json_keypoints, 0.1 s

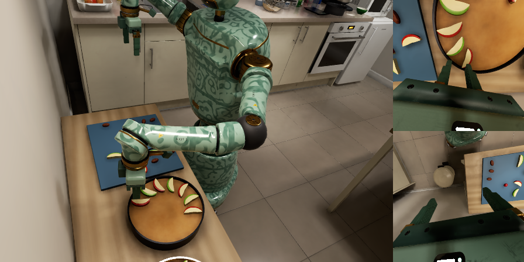R 407 -163 271, 0 0 -100, 0 100 0, 110. L 585 369 79, 0 0 -100, 35 94 0, 32. Base. Camera 730 792 704, -46 -60 -65, -85 50 14
{"right": {"points": [406.9, -163.3, 391.2, 406.7, -228.4, 271.2, 406.7, -98.4, 271.1]}, "left": {"points": [585.5, 369.4, 199.4, 594.5, 393.6, 79.3, 576.3, 344.8, 79.4]}, "base": [0.0, 0.0, 0.000]}

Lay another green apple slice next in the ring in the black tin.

{"right": {"points": [406.8, -163.7, 391.2, 406.7, -228.7, 271.2, 406.7, -98.7, 271.2]}, "left": {"points": [586.9, 323.7, 204.7, 594.5, 348.2, 84.6, 577.0, 299.1, 84.8]}}
